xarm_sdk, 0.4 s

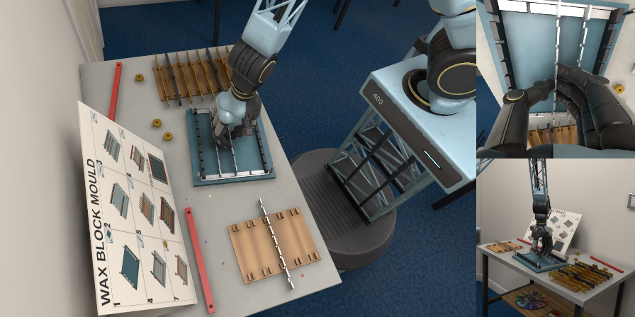R 534 -199 849, 8 -3 -100, 95 -31 9, 0, tips 0 -12 175, 30 8 178, 0 9 177, -30 9 178. Camera 836 243 1610, -32 -40 -86, -88 46 11
arm.set_servo_cartesian([533.6, -199.1, 848.8, 174.9, 0.1, 72.1])
arm.set_gripper_position(0)
arm.move_thumb(0.0, -11.7, 174.7)
arm.move_index(30.3, 8.4, 177.6)
arm.move_middle(0.0, 8.9, 177.2)
arm.move_ring(-30.3, 9.0, 177.6)

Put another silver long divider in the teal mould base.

arm.set_servo_cartesian([534.3, -197.2, 841.0, 174.9, 0.1, 71.6])
arm.move_thumb(0.0, 8.0, 164.6)
arm.move_index(30.3, -2.0, 172.8)
arm.move_middle(0.0, -0.9, 173.3)
arm.move_ring(-30.3, -1.8, 172.9)
